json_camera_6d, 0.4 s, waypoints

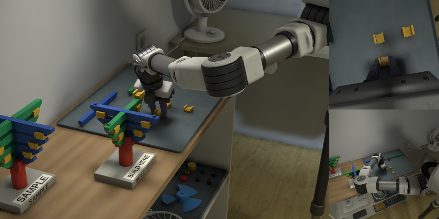R -18 4 1718, 14 67 73, 92 18 -35, 25. Base. Camera 814, 1 -89 -46
{"arm": {"position": [-0.018, 0.004, 1.718], "rotation": [0.368, -0.721, 0.587, 0.919, 0.185, -0.349], "gripper": 0.025}, "base": [0.000, 0.000, 0.000]}

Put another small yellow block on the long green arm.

{"arm": {"position": [-0.028, -0.088, 1.629], "rotation": [0.368, -0.721, 0.587, 0.919, 0.185, -0.349], "gripper": 0.000}, "base": [0.000, 0.000, 0.000]}
